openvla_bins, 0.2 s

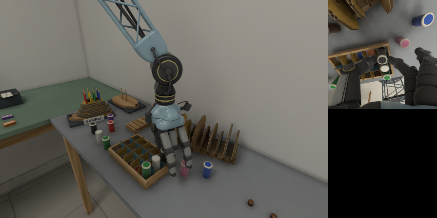R 3 137 593, -1 90 43, 50 37 -78, 24, tips 0 -25 176, 30 95 176, 0 22 178, -30 97 176. Base. Camera 477, 2 -89 -45

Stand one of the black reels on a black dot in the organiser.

128 134 131 128 128 128 16 128 128 128 128 128 128 128 128 128 128 128 128 128 128 128
